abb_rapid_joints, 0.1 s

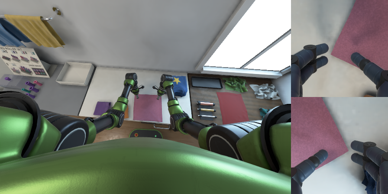R joints -10 13 76 20 -114 35, 509 -116 828, 16 0 -99, 92 -37 15, 37, tips 0 -28 145, 12 26 146, -12 26 147. L joints -10 14 75 19 -114 33, 511 113 826, 15 0 -99, -93 -34 -14, 36, tips 0 27 145, 12 -26 147, -12 -26 147. Torso joints 718. Base. Head 3 66. Camera 94 3 1700, 41 2 -91, 5 -100 0
T_ROB_R: MoveAbsJ [-9.8,13.1,76.0,20.0,-114.0,34.7], vmax, fine, tool0;
T_ROB_R: g_MoveTo 37.1;
T_ROB_R: Set_thumb [0.0,-27.8,145.1];
T_ROB_R: Set_index [11.5,26.5,146.3];
T_ROB_R: Set_middle [-11.5,26.3,146.5];
T_ROB_L: MoveAbsJ [-10.3,13.9,74.7,19.3,-114.2,33.0], vmax, fine, tool0;
T_ROB_L: g_MoveTo 36.4;
T_ROB_L: Set_thumb [0.0,27.4,145.5];
T_ROB_L: Set_index [11.5,-26.0,146.9];
T_ROB_L: Set_middle [-11.5,-26.2,146.6];
Set_torso [718.0];
Set_base [0.0,0.0,0.0];
Set_head [2.8,65.9];

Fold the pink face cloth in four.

T_ROB_R: MoveAbsJ [-9.1,17.3,67.2,21.1,-114.2,33.7], vmax, fine, tool0;
T_ROB_R: g_MoveTo 37.4;
T_ROB_R: Set_thumb [0.0,-28.0,145.1];
T_ROB_R: Set_index [11.5,26.9,146.5];
T_ROB_R: Set_middle [-11.5,26.5,146.5];
T_ROB_L: MoveAbsJ [-9.5,17.8,66.1,20.6,-114.1,32.5], vmax, fine, tool0;
T_ROB_L: Set_thumb [0.0,27.6,145.5];
T_ROB_L: Set_index [11.5,-25.9,146.8];
T_ROB_L: Set_middle [-11.5,-25.8,146.5];
Set_base [0.0,0.2,0.0];
